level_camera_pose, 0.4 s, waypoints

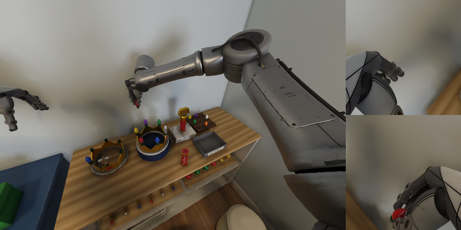R -198 338 553, 0 100 -1, -70 1 71, 11, tips 16 36 134, 27 64 136, 7 62 135, -11 47 60. L -538 270 343, 0 100 0, 12 0 -99, 104, tips 9 10 133, 25 -112 135, 6 -113 135, -11 -113 131. Base. Camera 611, 0 61 79, 100 0 0
R450584388500600499430501571011t500500500i500500500m500500500r500500500 L366568336500600500512500401104t500500500i500500500m500500500r500500500 B500500500

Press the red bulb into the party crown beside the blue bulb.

R430585373500600500430500571000t503527489i495481492m499491496
